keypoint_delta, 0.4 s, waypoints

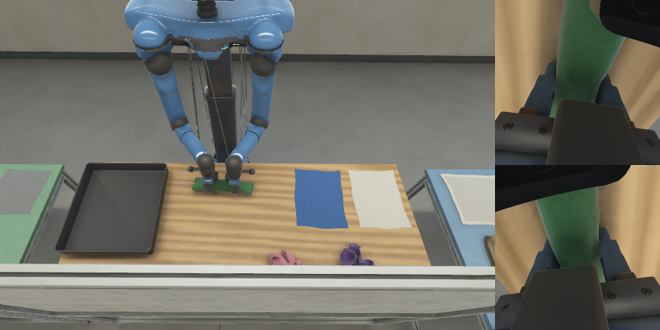R -181 1251 673, 0 100 0, -1 0 -100, 51. L -54 1252 666, 0 100 1, 2 -1 100, 51. Base. Camera 1278, 1 84 54, 100 -1 0

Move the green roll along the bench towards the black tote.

R500500500500499496500499505 L500500500500499496500499505 B501495500
